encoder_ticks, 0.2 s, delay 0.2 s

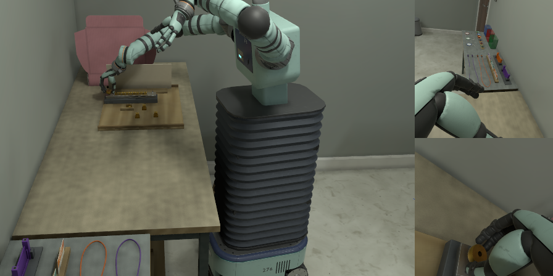R joints 63 62 -67 83 64 -77 104, 607 -365 63, 0 -1 -100, 82 -57 0, 26, tips 11 19 105, 18 59 106, 3 58 106. L joints 123 77 -78 123 129 -137 -131, 484 235 458, 76 -17 -63, -2 -97 24, 81, tips 13 10 103, 18 -89 104, 3 -89 105. Torso joints 240. Base. Camera 718 1663 860, -24 -85 -46, -96 26 2
2760,2751,1291,2993,2777,1168,3231,26,11,19,105,18,59,106,3,58,106,3442,2919,1163,3451,3516,485,552,81,13,10,103,18,-89,104,3,-89,105,240,0,0,2048

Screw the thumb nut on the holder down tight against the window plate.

2729,2826,1293,2944,2996,1565,2406,28,12,19,105,18,61,106,3,60,106,3441,2918,1163,3449,3515,485,551,81,13,10,103,18,-89,104,3,-89,105,240,0,0,2048
